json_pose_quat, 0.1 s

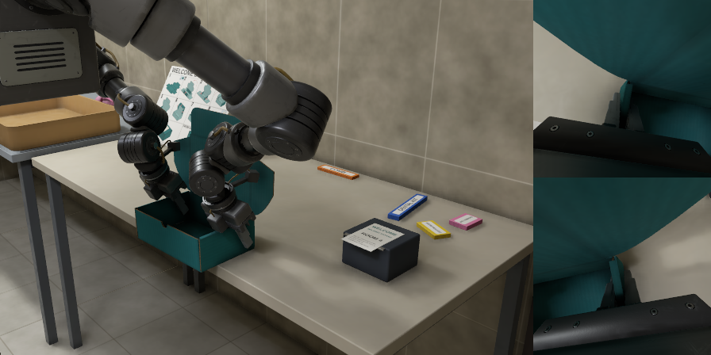R 459 -121 810, 47 2 -88, 4 -100 0, 9. L 451 109 821, 50 2 -86, 4 -100 0, 9. Base. Camera -260 -966 1353, 64 69 -34, 73 -68 0
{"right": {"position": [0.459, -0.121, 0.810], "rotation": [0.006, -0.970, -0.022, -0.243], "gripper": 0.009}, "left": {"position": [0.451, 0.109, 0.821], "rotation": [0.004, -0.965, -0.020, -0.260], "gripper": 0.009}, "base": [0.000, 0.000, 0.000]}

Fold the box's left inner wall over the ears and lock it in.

{"right": {"position": [0.460, -0.121, 0.804], "rotation": [0.006, -0.966, -0.022, -0.258], "gripper": 0.007}, "left": {"position": [0.451, 0.107, 0.819], "rotation": [0.004, -0.966, -0.017, -0.259], "gripper": 0.000}}
